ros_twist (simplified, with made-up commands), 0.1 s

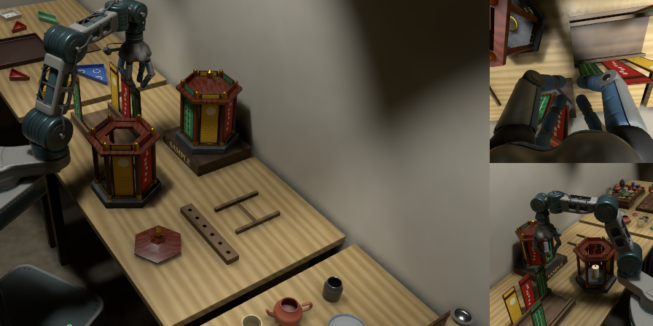R 562 -182 287, 0 0 -100, 99 15 0, 32, tips 0 -25 157, 25 0 157, 0 25 157, -25 0 158. Base. Camera -892 -1194 1269, 74 29 -60, 42 -90 8

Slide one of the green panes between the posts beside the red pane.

twist: {linear: {x: 0.083, y: 0.057, z: -0.024}, angular: {x: 0.00, y: 0.03, z: 0.29}}
gripper: {position: 0.031}
thumb: {thumb_x: 0.000, thumb_y: 0.000, thumb_z: 0.000}
index: {index_x: 0.000, index_y: 0.000, index_z: 0.000}
middle: {middle_x: 0.000, middle_y: 0.000, middle_z: 0.000}
ring: {ring_x: 0.000, ring_y: 0.000, ring_z: 0.000}
cmd_vel: {linear: {x: 0.000, y: 0.000}, angular: {z: 0.00}}
